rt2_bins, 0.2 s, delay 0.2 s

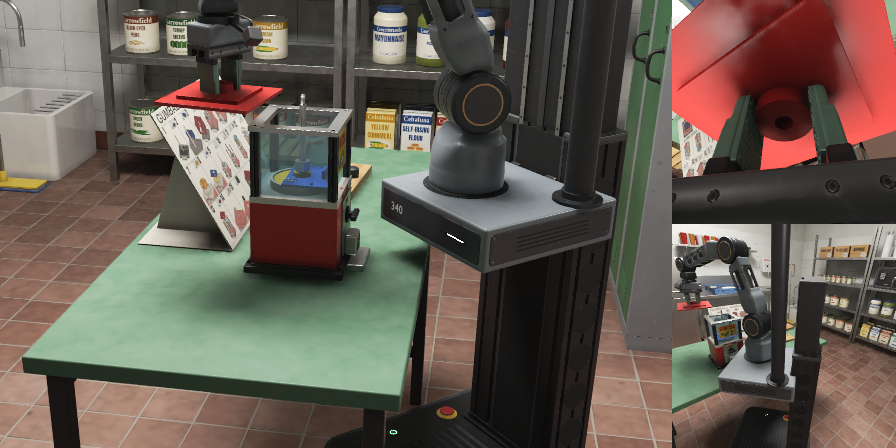R 486 -151 357, 0 0 -100, 95 30 0, 39. Base. Camera 1156 1261 718, -50 -78 -37, -84 53 2

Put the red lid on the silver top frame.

0 86 128 134 128 127 129 177 128 128 128
